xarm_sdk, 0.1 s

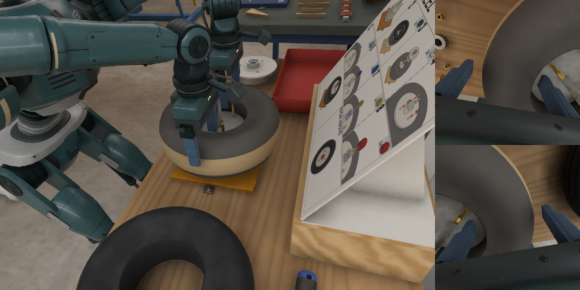R 479 -112 133, 1 -1 -100, 0 -100 1, 97. L 477 88 131, 0 0 -100, -1 -100 0, 97. Base. Camera 685 -541 529, -29 70 -65, 95 30 -10
right.set_servo_cartesian([478.8, -111.6, 133.2, 179.7, -0.4, 0.1])
right.set_gripper_position(750)
left.set_servo_cartesian([477.5, 88.2, 131.2, 179.9, 0.0, -0.5])
left.set_gripper_position(748)
base.move(0.0, 0.0, 0.0)

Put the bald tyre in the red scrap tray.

right.set_servo_cartesian([478.8, -111.6, 120.2, 179.7, -0.4, 0.1])
left.set_servo_cartesian([478.2, 88.9, 117.2, 180.0, -0.1, -0.5])
base.move(-0.2, 0.1, 0.0)
